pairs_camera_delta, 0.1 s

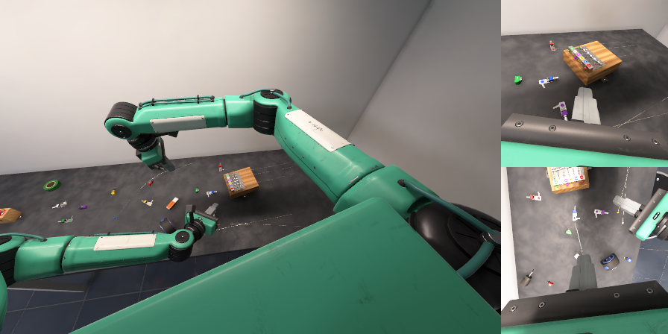R -283 1 591, 15 57 81, 38 72 -58, 0. L -147 165 693, 31 -36 88, 93 28 -22, 0. Base. Head -22 51. Camera 760, 0 -62 -78

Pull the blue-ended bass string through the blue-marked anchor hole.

L: position x=+0 y=+0 z=+0 rotation rx=+0.0 ry=+0.0 rz=+0.0 | base forward=+0 left=+0 turn_left=+0.0
